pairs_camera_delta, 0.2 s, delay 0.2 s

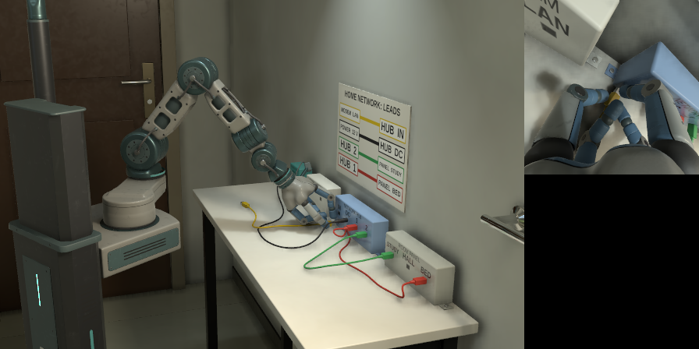R 178 135 1880, 66 71 25, 8 27 -96, 21, tips 0 -20 157, 30 0 157, 0 20 157, 12 0 137. Base. Camera 666, 0 -96 -28

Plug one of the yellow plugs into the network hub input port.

position x=+0 y=+0 z=+0 grip=-21 thumb thumb_x=+0 thumb_y=+7 thumb_z=+1 index index_x=+0 index_y=+0 index_z=+0 middle middle_x=+0 middle_y=-7 middle_z=+0 ring ring_x=-1 ring_y=+0 ring_z=+0 | base forward=+0 left=+0 turn_left=+0.0
